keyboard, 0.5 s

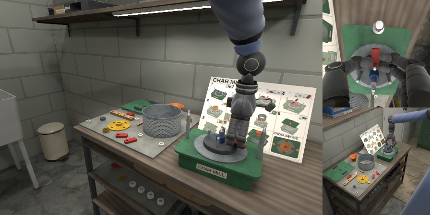R 262 323 534, 1 100 0, -50 0 -87, 15, tips 0 -22 159, 15 16 161, -15 16 161. Base. Camera 433, 0 35 94, 100 -1 0

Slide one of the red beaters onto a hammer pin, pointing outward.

> f6 w1 x15 thumb 0 -6 4 index 0 4 2 middle 0 5 1
